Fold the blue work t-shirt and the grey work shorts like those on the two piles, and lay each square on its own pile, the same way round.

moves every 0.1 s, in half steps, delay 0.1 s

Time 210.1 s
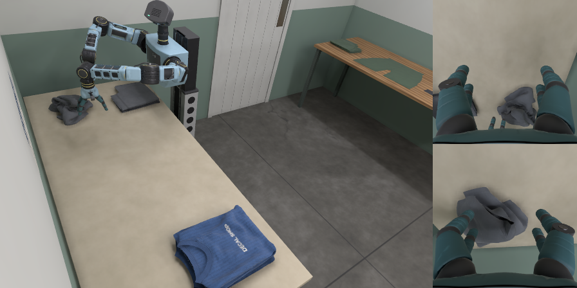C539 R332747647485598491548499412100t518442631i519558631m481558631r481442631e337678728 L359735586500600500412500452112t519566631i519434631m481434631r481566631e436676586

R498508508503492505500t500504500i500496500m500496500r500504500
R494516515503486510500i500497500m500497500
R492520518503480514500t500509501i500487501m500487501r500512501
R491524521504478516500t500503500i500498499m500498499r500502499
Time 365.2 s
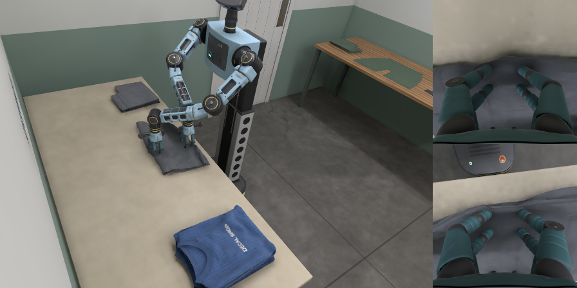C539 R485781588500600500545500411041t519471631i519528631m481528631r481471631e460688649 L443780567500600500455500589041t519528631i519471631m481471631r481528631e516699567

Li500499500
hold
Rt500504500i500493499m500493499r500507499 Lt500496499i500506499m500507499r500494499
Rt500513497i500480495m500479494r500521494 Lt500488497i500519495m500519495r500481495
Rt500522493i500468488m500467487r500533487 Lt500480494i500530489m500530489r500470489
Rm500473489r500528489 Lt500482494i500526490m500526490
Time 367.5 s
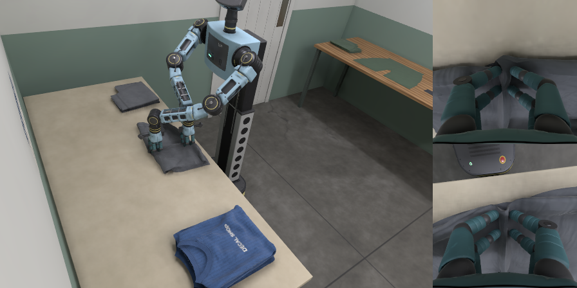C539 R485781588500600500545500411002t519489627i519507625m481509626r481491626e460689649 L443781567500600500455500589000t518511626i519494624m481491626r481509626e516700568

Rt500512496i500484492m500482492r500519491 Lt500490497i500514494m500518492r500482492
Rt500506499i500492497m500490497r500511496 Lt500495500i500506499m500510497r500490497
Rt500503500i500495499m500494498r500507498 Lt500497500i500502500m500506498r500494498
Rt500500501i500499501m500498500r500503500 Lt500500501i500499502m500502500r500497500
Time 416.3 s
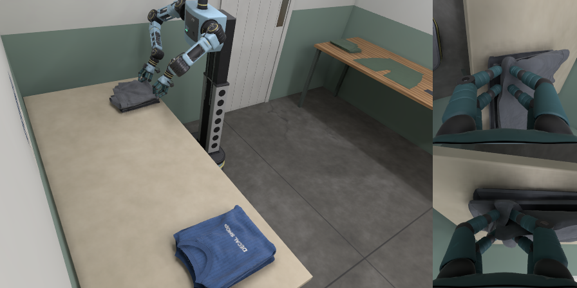C539 R396770734456582464562500422014t519483630i519514630m481514630r481485630e409685817 L428771696455582464436443449014t518516631i519486631m481485630r481514631e467692649

Lt501500500i500499500r500501500
R500498500t500499500i500507501m500502500r500498500 Lt500501500i500498500m500498500r500502500
R501498502i500506501r500498500 L503498501e490492503
R499500503t500496500i500508500m500504500r500496500 L505498502t500503500i500496500m500496500r500504500e489490504
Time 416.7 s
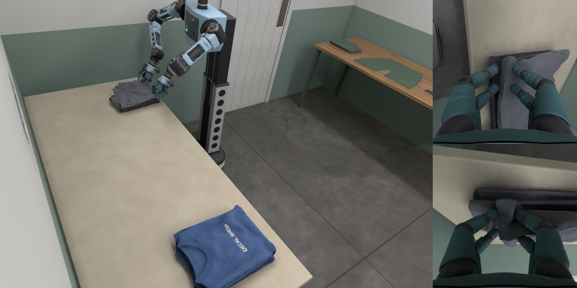C539 R396770734456582464562500422024t519481631i519521631m481518631r481481631e409685817 L427771696455582464436443449021t519519632i519482632m481482631r481518631e467692649

R498500505t500497500i500506500m500504500 Le490490503
R497500506t500496500i500507500m500505500r500496500 L505496502t500505500i500495500m500495500r500505500
R495500507t500497500 L505496502
R495500507t500496500i500506500m500505500r500495500 L507494501
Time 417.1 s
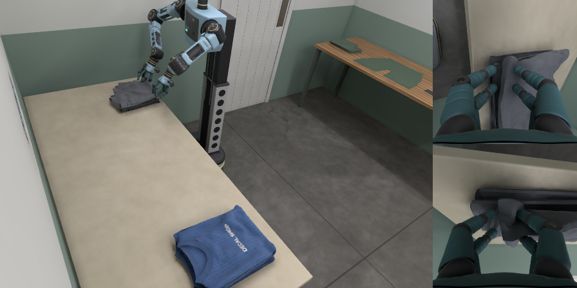C539 R395770735456582464562500422034t519477631i519528631m481522631r481478631e409685818 L428771696455582464436443449029t519522632i519478632m481478631r481522631e466691649

R497498506i500504500 L508494502
R497498506t500496499i500505499m500505500r500495500 L508490502
Ri500503499r500497500 L509488504
Rt500498500i500501500 L510484506m500499500r500501500
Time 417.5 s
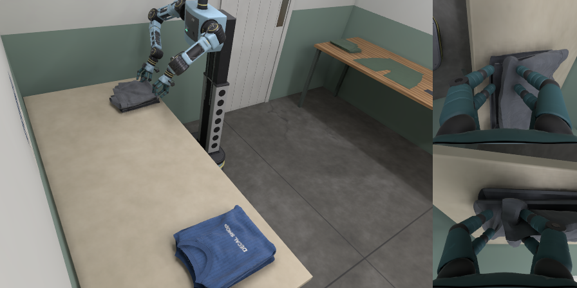C539 R394770736456582464562500422044t519472631i519533631m481527631r481472631e409684819 L429769697455582464436443449034t519525632i519475632m481475631r481525632e466691649

Ri500499500 L511480508
L514474508
Ri500498500 L514472508e488486500
Ri500497500 L515468510i500499500e485482502
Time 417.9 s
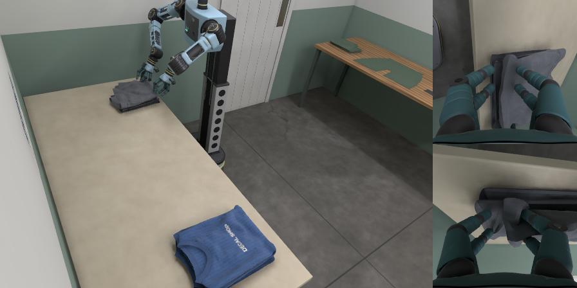C539 R394770736456582464562500422045t519471631i519533631m481529631r481471631e409684819 L430766698455582464436443449034t519525632i519475632m481474631r481525632e465690649

L515466510e481478503
Ri500497500 L517464511e478472505
L517460511e477470508
Ri500497500 L518462513e479472507
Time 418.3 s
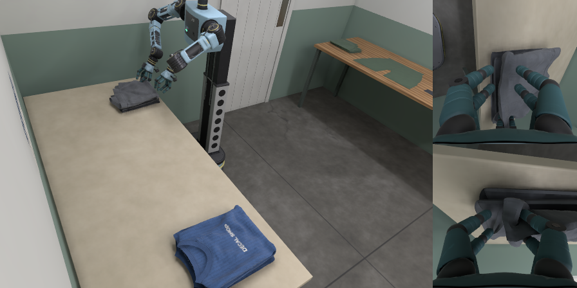C539 R394770736456582464562500422043t519471631i519530631m481529631r481471631e409684819 L433761700455582464436443449035t519525632i519474632m481474631r481525632e462686649

L516466512e482476508
Ri500498501e495496496 L513476507e486480508
hold
hold
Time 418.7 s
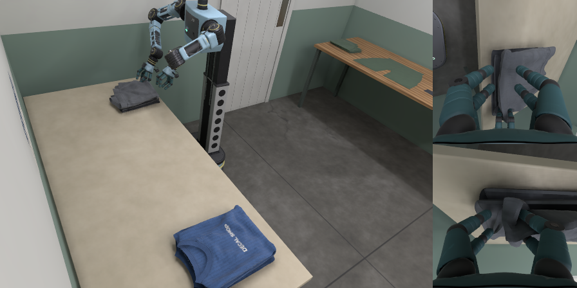C539 R394770736456582464562500422041t519471631i519528631m481529631r481471631e409683819 L435755702455582464436443449035t519525632i519474632m481474631r481525632e459682650

hold
L502498499
hold
Ri500500499
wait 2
R501500497
hold
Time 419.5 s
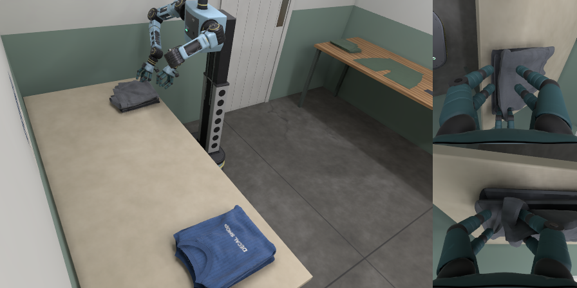C539 R394770736456582464562500422041t519471631i519528631m481529631r481471631e409683819 L435755702455582464436443449035t519525632i519474632m481474631r481525632e459682651

Ri500501500
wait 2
R499498503
R498498505
R493498508
R492500511
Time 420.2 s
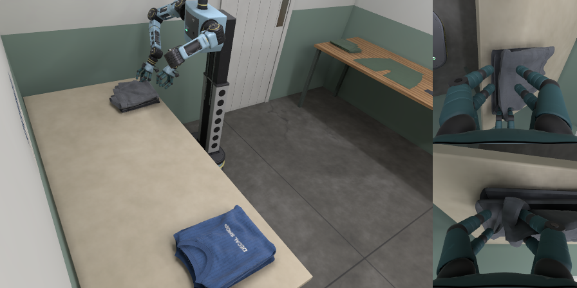C539 R393770737456582464563500422042t519471631i519529631m481529631r481471631e409683819 L435755702455582464436443449035t519525632i519474632m481474631r481525632e459682651

R491500512
R492498514
R490498515
R490498515
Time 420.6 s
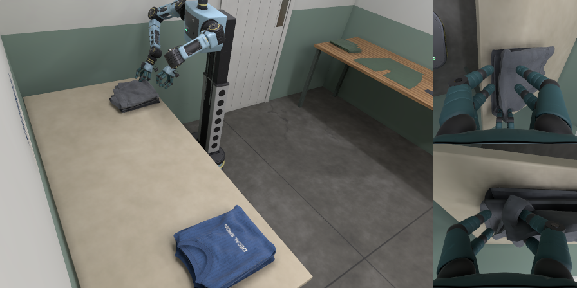C539 R391770739456582464562500422043t519471631i519530631m481529631r481471631e409682821 L435755702455582464436443449035t519525632i519474632m481474631r481525632e459682651

R490498515i500499500
R492498514i500498500
R492498514
R493498516i500497500
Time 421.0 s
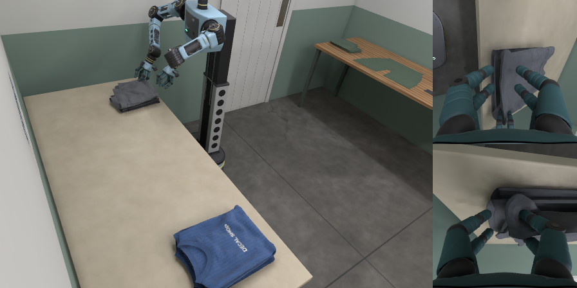C539 R389770741456582464562500422043t519471631i519531631m481529631r481471631e410680823 L435755702455582464436443449035t519525632i519474632m481474631r481525632e459682651

R493498516
R492498514
R492496514i500497500
R492496514
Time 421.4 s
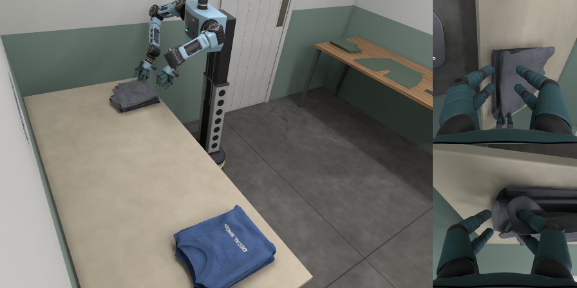C539 R388770743456582464562500422043t519471631i519530631m481529631r481471631e410679824 L435755702455582464436443449035t519525632i519474632m481474631r481525632e459682651

R493496513i500497500
R494496515i500496500
R494496517
R494494517
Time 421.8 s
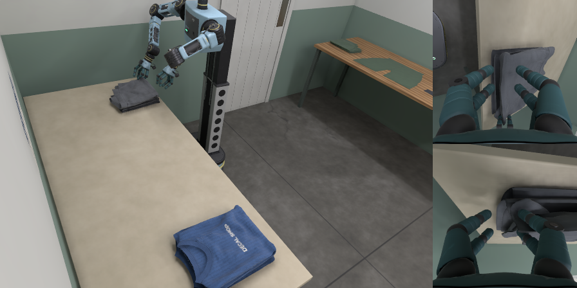C539 R386769746456582464562500422041t519471631i519528632m481529631r481471631e411677826 L435755702455582464436443449035t519525632i519474632m481474631r481525632e459682651

R496490518i500498499
R498486517
R500484516i500500499
R505482513i500502500
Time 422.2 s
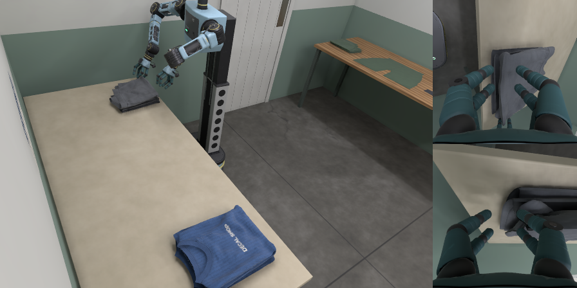C539 R385768749456582464562500422039t519471631i519527631m481529631r481471631e412675829 L435755702455582464436443449035t519525632i519474632m481474631r481525632e459682651

R509480511
R512480509
R512476509
R515474510
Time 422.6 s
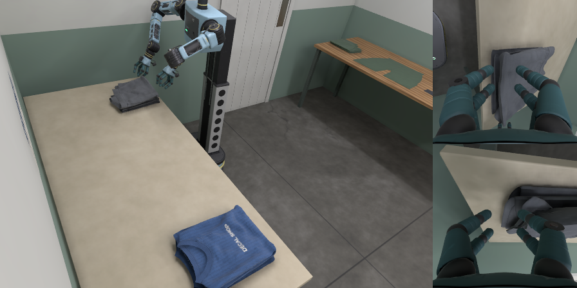C539 R386765751456582464562500422041t519471631i519528631m481529631r481471631e413673830 L435755702455582464436443449035t519525632i519474632m481474631r481525632e459682651

R517470511
R520468512
R523466512
R523464512
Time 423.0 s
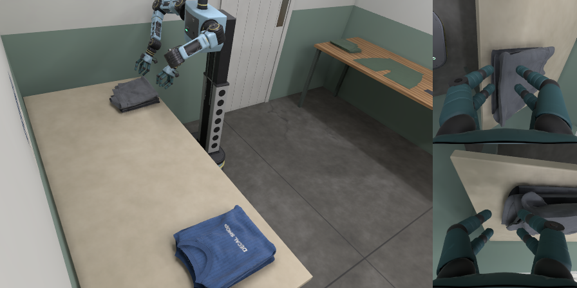C539 R389760753456582464562500422041t519471631i519528631m481529631r481471631e416669834 L435755702455582464436443449035t519525632i519474632m481474631r481525632e459682651

R520468512
R518474508
R512482505
hold
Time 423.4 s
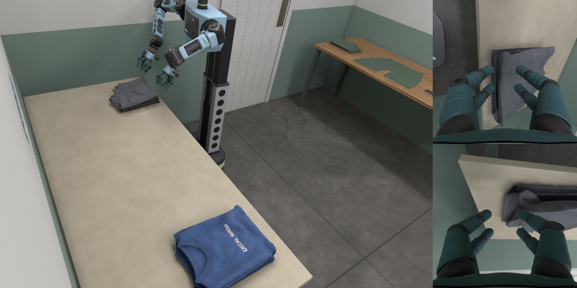C539 R392755755456582464562500422041t519471631i519528631m481529631r481471631e418666837 L435755702455582464436443449035t519525632i519474632m481474631r481525632e459682650

hold
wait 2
R504494495 L505492497
R504486491503500501500 L506484494502502499500
R502476483504502500500 L508474489505502497500
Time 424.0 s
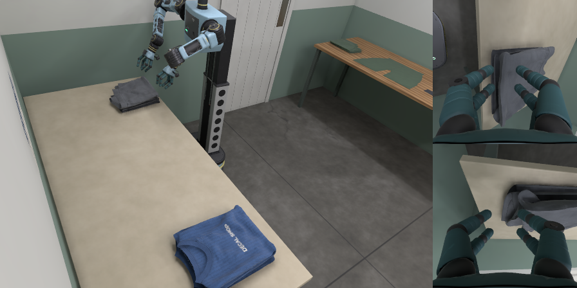C539 R392754755456582464562500422041t519471631i519528631m481529631r481471631e418666837 L435755702455582464436443449035t519525632i519474632m481474631r481525632e459681650

R498470476505502497500 L510466485507504496500
R497466470505502497500 L512462480507504496500
R495466466505502497500 L512460477506504494500
R493468463508502498500 L514462476508502493500
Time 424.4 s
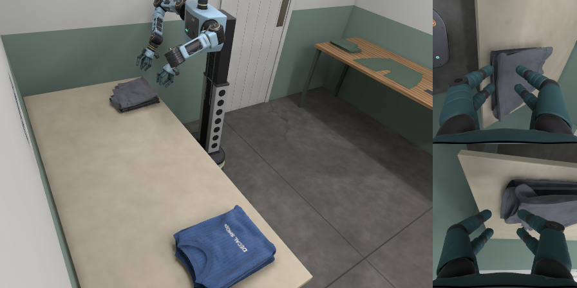C539 R392750751456584467562501421041t519471631i519528631m481529631r481471631e416667835 L436749699457584468434446448035t519525632i519474632m481474631r481525632e461677644

R490472462508502498500 L513462474508502493500
R488478458508502498500 L515466473508502493500
R489482456507502496500 L514466472506504494500t500501500i500499500m500499500r500501500
R487488452505502497500e462514452 L514470472508504493500
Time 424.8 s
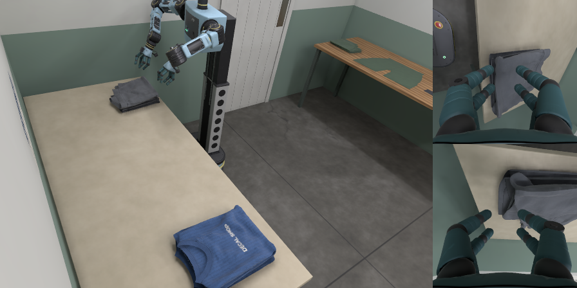C539 R390746745457586471561504421041t519471631i519528631m481529631r481471631e411669830 L438743696459587473431451447035t519525632i519474632m481474631r481525632e464673637

R486492450504502495500 L515470469507504492500t500502500i500498500m500498500r500502500
R484498447504502495500 L516472466506502490500
R483498445503502494500 L515472464506502490500t500502500m500498500r500502500
R480498440503502494500 L513474461505502488500
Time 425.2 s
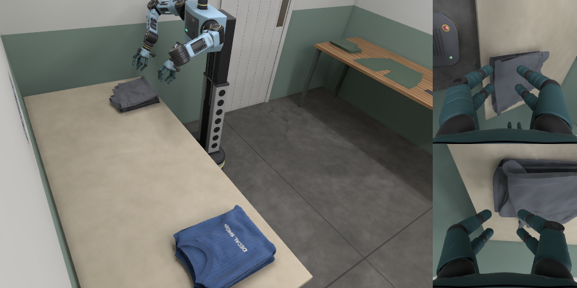C539 R387745738459587474560504420041t519471631i519528631m481529631r481471631e407671824 L440739691462590477428456447038t519527632i519473632m481473631r481527632e468669631

R477498437503502494500 L513474458507502487500t500502500i500498500m500498500r500502500
R474500432503502494500 L512476456507502487500
R470500430503502494500 L514476456508502489500m500498500r500502500e554462457
R468500426503502494500 L512476452506502490500
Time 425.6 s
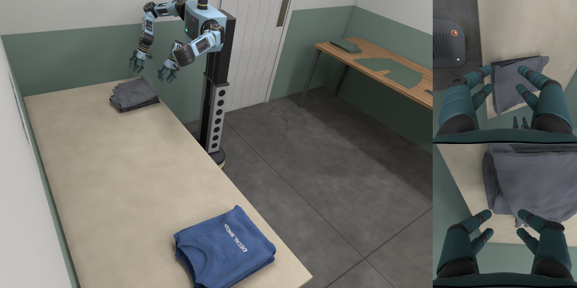C539 R383745727463590476559504419041t519471631i519528631m481529631r481471631e400674811 L442735684469593481424464446042t519529632i519471632m481471631r481529632e478663622

R467502424503500494500 L514478451505504488500t500502500i500498500m500498500r500502500
R465502421503500494500 L512478448505504488500
R461504417 L512480448505504488500t500502500i500498500m500498500r500502500
R459506413503502496500 L511480446508502489500
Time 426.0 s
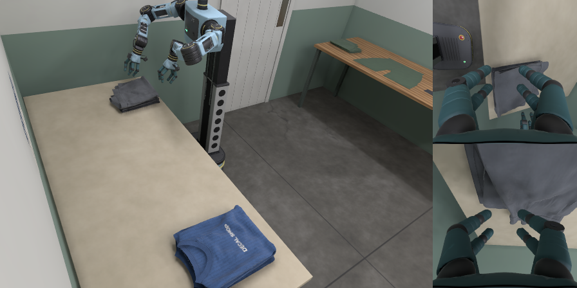C539 R377746714466592479559503419041t519471631i519528631m481529631r481471631e397676798 L444731676475596484421470446045t519531632i519470632m481469631r481530631e488658616

R458506411502502495500 L512482443507502487500t500502500i500498500m500498500r500502500
R456506408503502494500 L513484440505502488500
R456508408 L513486440505502488500i500498500r500502500
R462508418503500496500 L510488449504502491500
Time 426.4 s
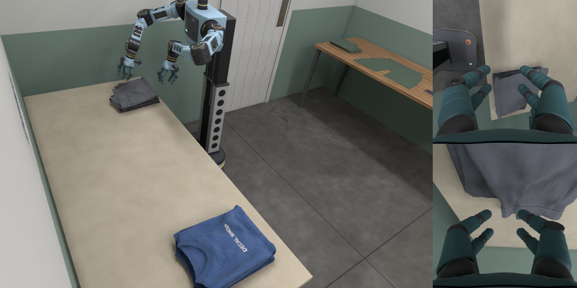C539 R370747699469593481558502419041t519471631i519528631m481529631r481471631e396678782 L446729667481598488418478447048t519532632i519468632m481468631r481532631e500655612

R469508435501500497500 L509490458505502493500
R480504461 L507494476
hold
hold
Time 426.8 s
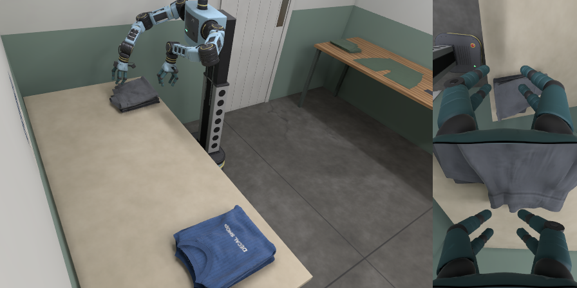C539 R365748689471594482558502419041t519471631i519528631m481529631r481471631e397679772 L447727660485598491417483447049t519533632i519467632m481468631r481533631e507654611

hold
hold
hold
hold
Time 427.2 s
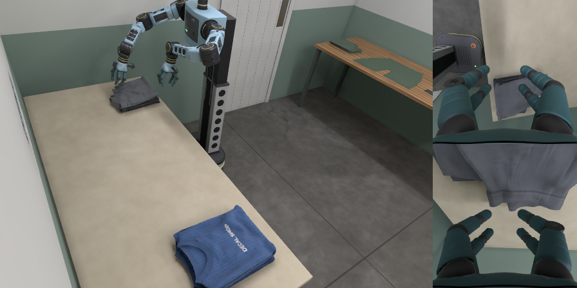C539 R365749689471594481558502419041t519471631i519528631m481529631r481471631e397679772 L447727660485598491417483447049t519533632i519467632m481468631r481533631e507654611

L501500502
R500500504e498494497 L499500503
hold
R500498504
hold
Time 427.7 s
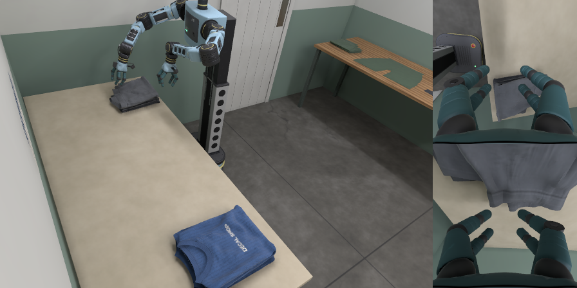C539 R364749689471594481558502419041t519471631i519528631m481529631r481471631e397678772 L447727660485598491417483447049t519533632i519467632m481468631r481533631e506654611

hold
hold
B501501500
B507505500
B519512500
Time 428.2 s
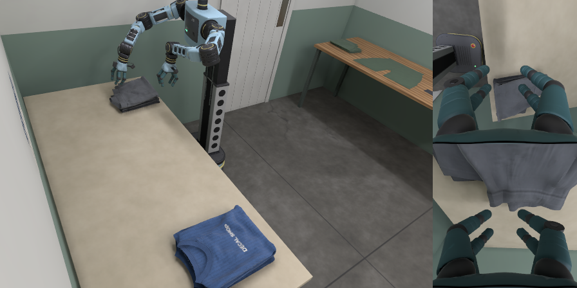C539 R364748689471594481558502419041t519471631i519528631m481529631r481471631e397678772 L447727660485598491417483447049t519533632i519467632m481468631r481533631e506654611

B531520500
B539526500
B541528500
B538526499
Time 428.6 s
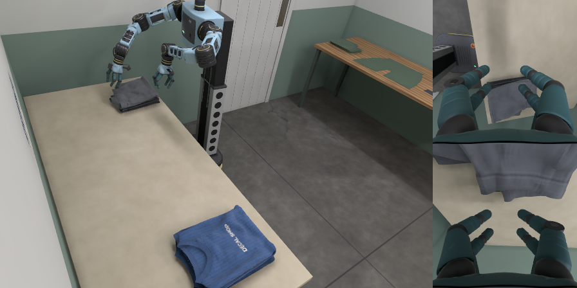C539 R356749675471594481558502419041t519471631i519528631m481529631r481471631e388678755 L439727646485598491417482447049t519533632i519467632m481468631r481533631e497654594

B529519499
B517511500
hold
hold
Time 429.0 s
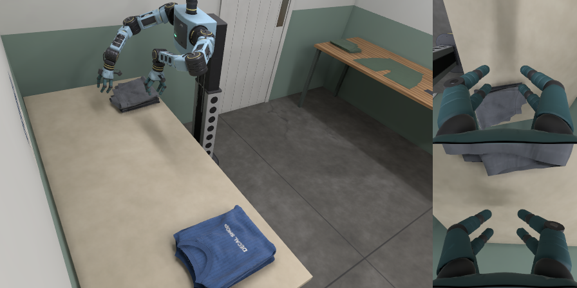C539 R350749662471594482558502419041t519471631i519528631m481529631r481471631e383678747 L432728633485599492417483447049t519533632i519467632m481468631r481533631e492654586

hold
hold
hold
hold
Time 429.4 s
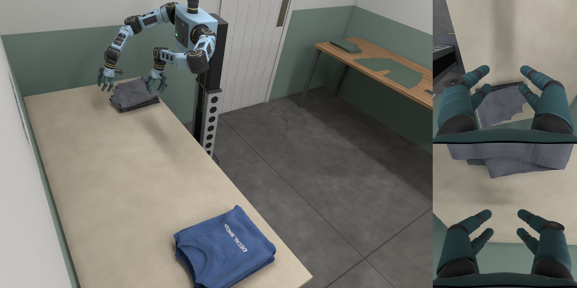C539 R351748664471594481558502419041t519471631i519528631m481529631r481471631e383678747 L433727635485598491417482447049t519533632i519467632m481468631r481533631e492654586

hold
hold
hold
hold
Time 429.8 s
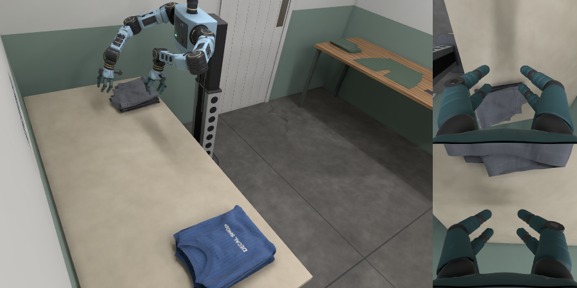C539 R350748663471594481558502419041t519471631i519528631m481529631r481471631e383678746 L433727634485598491417483447049t519533632i519467632m481468631r481533631e492654586

hold
hold
R501510502
R504522503
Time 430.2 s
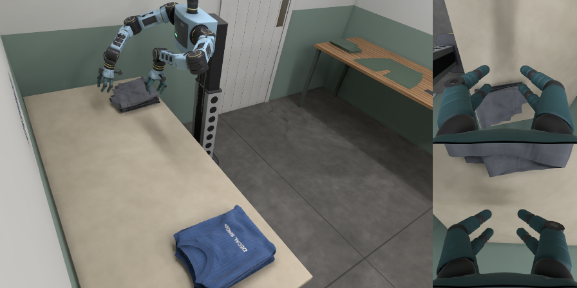C539 R350749663471594481558502419041t519471631i519528631m481529631r481471631e383678746 L433727634485598491417483447049t519533632i519467632m481468631r481533631e492654586

R504540503
R503552501
R504560500
R504560500
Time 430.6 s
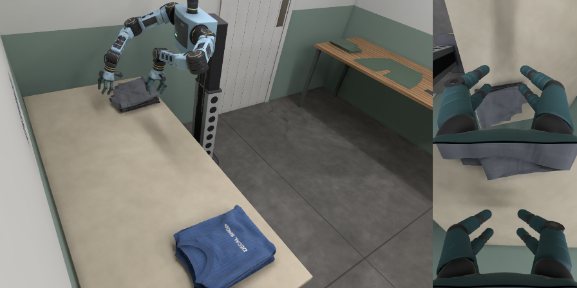C539 R351755663471594481558502419041t519471631i519528631m481529631r481471631e385681744 L433727634485598491417483447049t519533632i519467632m481468631r481533631e492654586

R505556502
R504550503
R505544502
R504540503
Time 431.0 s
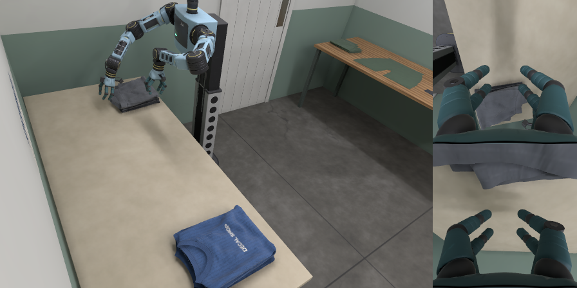C539 R351764663471594482558502419041t519471631i519528631m481529631r481471631e387685742 L433727634485598491417483447049t519533632i519467632m481468631r481533631e492654586

R504534503
R504528503
R505520504
R507516505
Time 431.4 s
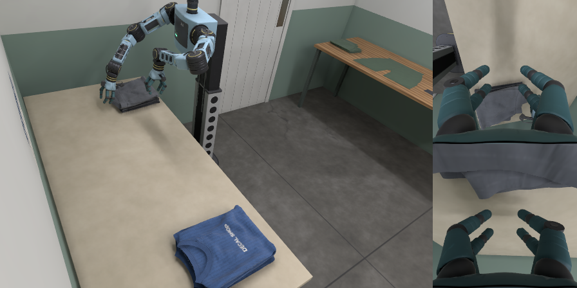C539 R351770663471594481558502419041t519471631i519528631m481529631r481471631e389687740 L433727634485598491417483447049t519533632i519467632m481468631r481533631e492654586

R511514508
R512512509
R513508511
R513504511
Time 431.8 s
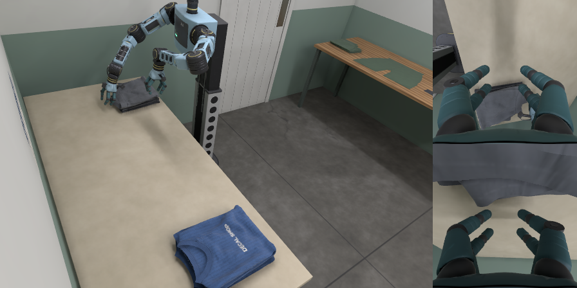C539 R353773664471594481558502419041t519471631i519528631m481529631r481471631e390689741 L433727634485598491417483447049t519533632i519467632m481468631r481533631e492654586

R512502509
R512500509
R511500508
R511500508
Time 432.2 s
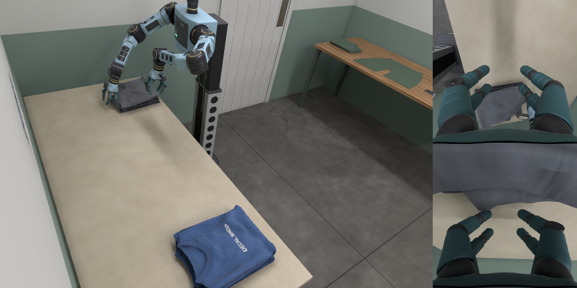C539 R355773665471594481558502419041t519471631i519528631m481529631r481471631e389689743 L433727634485598491417483447049t519533632i519467632m481468631r481533631e492654586

R509500509
R509498509
R510498510
R510498510
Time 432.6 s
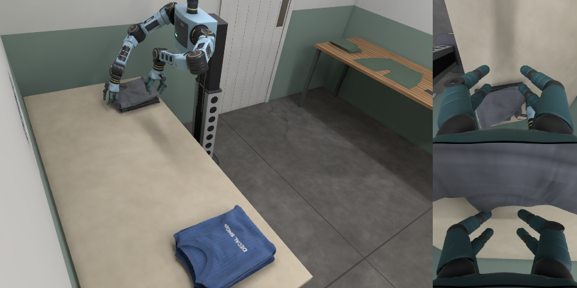C539 R356773666471594481558502419041t519471631i519528631m481529631r481471631e389689744 L433727634485598491417483447049t519533632i519467632m481468631r481533631e492654586

R509500511
R509498509
R508498510
R508498510
